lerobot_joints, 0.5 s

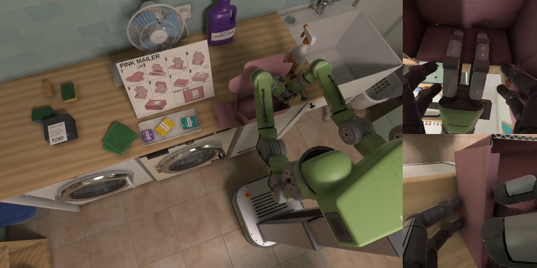R joints -1 -18 78 42 66 -118 -42, 517 -78 927, 8 44 -90, 2 90 44, 10, tips 19 -17 145, 18 8 143, -18 8 145, -18 -16 145. L joints -13 0 53 58 86 -119 -114, 520 -82 996, -1 -72 -69, 100 1 -3, 90, tips 18 52 147, 18 -54 146, -18 -52 147, -18 51 147. Torso joints 747. Base. Camera 64 549 2021, 34 -14 -93, -34 -94 2
{"right_j1.pos": -1.5, "right_j2.pos": -17.7, "right_j3.pos": 78.0, "right_j4.pos": 42.1, "right_j5.pos": 65.9, "right_j6.pos": -118.5, "right_j7.pos": -42.1, "right_grip.pos": 8, "right_thumb_x.pos": 18.6, "right_thumb_y.pos": -17.5, "right_thumb_z.pos": 145.3, "right_index_x.pos": 18.4, "right_index_y.pos": 8.3, "right_index_z.pos": 142.9, "right_middle_x.pos": -18.4, "right_middle_y.pos": 8.1, "right_middle_z.pos": 145.3, "right_ring_x.pos": -18.4, "right_ring_y.pos": -16.2, "right_ring_z.pos": 144.5, "left_j1.pos": -12.6, "left_j2.pos": 0.2, "left_j3.pos": 53.2, "left_j4.pos": 57.7, "left_j5.pos": 85.5, "left_j6.pos": -119.0, "left_j7.pos": -114.1, "left_grip.pos": 71, "left_thumb_x.pos": 18.4, "left_thumb_y.pos": 51.9, "left_thumb_z.pos": 146.6, "left_index_x.pos": 18.4, "left_index_y.pos": -54.1, "left_index_z.pos": 145.9, "left_middle_x.pos": -18.4, "left_middle_y.pos": -51.7, "left_middle_z.pos": 146.8, "left_ring_x.pos": -18.4, "left_ring_y.pos": 51.2, "left_ring_z.pos": 146.9, "t1.pos": 747.4, "forward.pos": 0.0, "left.pos": 0.0, "turn_left.pos": 0.0}

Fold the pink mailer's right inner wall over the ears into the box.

{"right_j1.pos": -1.3, "right_j2.pos": -17.7, "right_j3.pos": 78.1, "right_j4.pos": 42.2, "right_j5.pos": 66.1, "right_j6.pos": -118.5, "right_j7.pos": -42.2, "right_grip.pos": 0, "right_thumb_x.pos": 18.7, "right_thumb_y.pos": -15.5, "right_thumb_z.pos": 144.4, "right_index_x.pos": 18.4, "right_index_y.pos": 4.4, "right_index_z.pos": 141.1, "right_middle_x.pos": -18.4, "right_middle_y.pos": 3.7, "right_middle_z.pos": 143.7, "right_ring_x.pos": -18.4, "right_ring_y.pos": -12.4, "right_ring_z.pos": 143.7, "left_j1.pos": -12.6, "left_j2.pos": 0.1, "left_j3.pos": 53.4, "left_j4.pos": 57.7, "left_j5.pos": 85.6, "left_j6.pos": -119.2, "left_j7.pos": -113.9, "left_grip.pos": 67, "left_thumb_x.pos": 18.5, "left_thumb_y.pos": 52.5, "left_thumb_z.pos": 147.0, "left_index_x.pos": 18.4, "left_index_y.pos": -47.8, "left_index_z.pos": 148.7, "left_middle_x.pos": -18.4, "left_middle_y.pos": -51.8, "left_middle_z.pos": 146.7, "left_ring_x.pos": -18.4, "left_ring_y.pos": 51.6, "left_ring_z.pos": 146.9, "t1.pos": 746.4, "forward.pos": 0.0, "left.pos": 0.0, "turn_left.pos": 0.0}
